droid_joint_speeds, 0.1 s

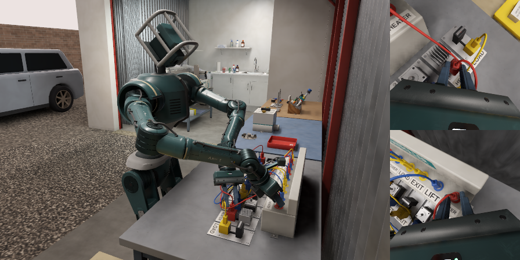R joints 78 50 -94 80 99 -39 -23, 609 -231 110, 43 44 -79, 71 -70 0, 24. L joints 77 -10 -109 73 56 -39 43, 450 -232 60, 32 -53 -79, -86 -51 0, 24. Torso joints 472. Base. Camera 695 -1114 603, -39 88 -28, 91 41 1

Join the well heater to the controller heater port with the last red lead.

[0.00, 0.02, -0.01, 0.03, -0.03, 0.02, 0.03, 0.74, 0.01, 0.01, 0.00, 0.03, -0.02, -0.01, 0.02, 0.74, -0.001, 0.000, 0.000, 0.00]
